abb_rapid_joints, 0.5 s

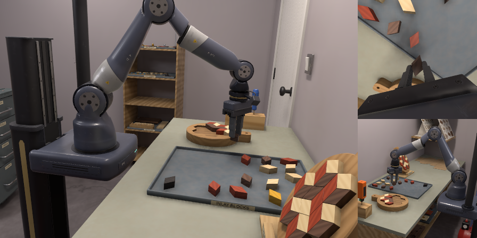R joints -14 41 78 0 62 50, 542 120 96, 0 0 -100, -59 -81 0, 28. Torso joints 515. Base. Camera 514 -855 404, -17 95 -27, 98 19 4
MoveAbsJ [-13.9,40.6,77.7,0.3,61.8,49.9], vmax, fine, tool0;
g_MoveTo 27.6;
Set_torso [514.6];
Set_base [0.0,0.0,0.0];

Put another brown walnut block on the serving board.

MoveAbsJ [-26.2,40.8,77.6,0.3,61.2,40.2], vmax, fine, tool0;
g_MoveTo 1.0;
Set_base [0.2,-0.2,0.0];
